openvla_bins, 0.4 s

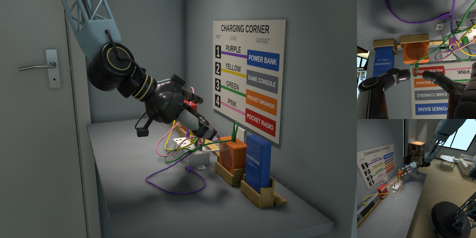R 75 23 868, 79 48 37, -21 -35 91, 26, tips 0 -25 158, 30 127 154, 0 23 160, -30 124 157. Camera 393, -2 -96 -27

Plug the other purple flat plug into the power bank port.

118 120 123 171 158 157 44 128 128 128 128 127 129 128 128 128 128 128 128
